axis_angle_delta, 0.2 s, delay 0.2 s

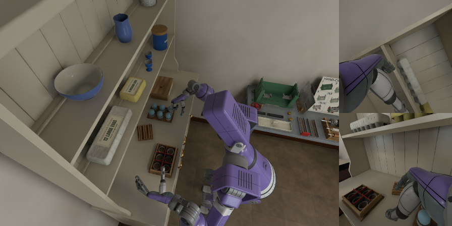R 430 -236 185, -7 65 -76, 95 28 15, 36, tips 15 11 124, 15 82 126, 6 43 74, -10 40 66. L 439 258 394, 54 -84 11, -84 -53 12, 96, tips 15 12 123, 21 -106 124, 4 -106 125, -13 -107 122. Base. Camera 294 497 1197, 14 -58 -80, -97 -24 0

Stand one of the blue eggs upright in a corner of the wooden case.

right position: 2.3 -6.0 -2.2; rotation: 0.18 0.19 -0.97 17.1; gripper: 3.7; thumb: 0.0 0.0 0.0; index: 0.0 0.0 0.0; middle: 0.0 0.0 0.0; ring: 0.0 0.0 0.0
left position: 0.0 0.0 0.0
base: 0.0 0.0 0.0
